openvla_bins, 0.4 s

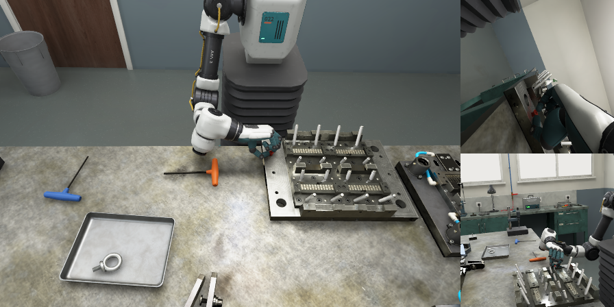R 132 4 878, 51 78 36, 85 -53 -6, 1, tips 17 34 106, 19 58 108, 7 44 69, -10 41 61, -21 40 55. Camera 686, 5 -66 -75

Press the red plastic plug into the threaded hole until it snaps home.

128 128 127 128 128 128 0 128 128 128 128 128 128 128 128 128 128 128 128 128 128 128
